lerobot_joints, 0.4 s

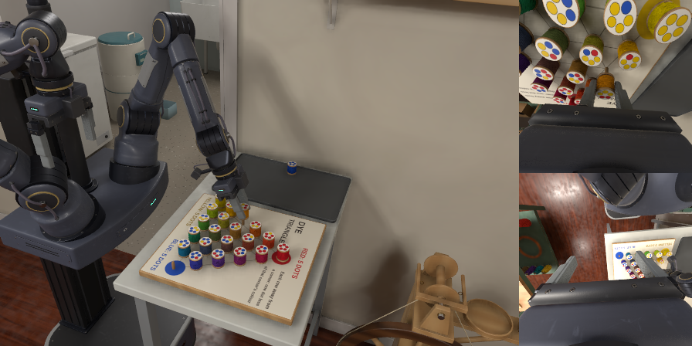R joints -40 -21 -5 101 -20 111 29, 220 -240 371, 0 0 -100, 0 100 0, 110. L joints -36 38 -13 110 -47 29 67, 484 52 74, 39 2 -92, -5 100 0, 32. Torso joints 522. Base. Camera 813 -786 791, -27 79 -55, 94 35 4
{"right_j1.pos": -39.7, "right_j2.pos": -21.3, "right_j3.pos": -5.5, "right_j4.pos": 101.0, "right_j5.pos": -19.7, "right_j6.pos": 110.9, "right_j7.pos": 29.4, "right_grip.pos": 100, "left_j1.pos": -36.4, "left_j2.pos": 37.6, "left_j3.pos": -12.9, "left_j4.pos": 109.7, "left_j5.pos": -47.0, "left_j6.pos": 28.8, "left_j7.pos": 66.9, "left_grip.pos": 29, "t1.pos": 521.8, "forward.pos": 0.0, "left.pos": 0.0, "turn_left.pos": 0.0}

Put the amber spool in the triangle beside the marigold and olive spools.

{"right_j1.pos": -39.7, "right_j2.pos": -21.3, "right_j3.pos": -5.5, "right_j4.pos": 101.0, "right_j5.pos": -19.7, "right_j6.pos": 110.9, "right_j7.pos": 29.4, "right_grip.pos": 100, "left_j1.pos": -37.6, "left_j2.pos": 41.8, "left_j3.pos": -15.9, "left_j4.pos": 110.6, "left_j5.pos": -49.6, "left_j6.pos": 23.8, "left_j7.pos": 70.9, "left_grip.pos": 42, "t1.pos": 521.8, "forward.pos": 0.0, "left.pos": 0.0, "turn_left.pos": 0.0}
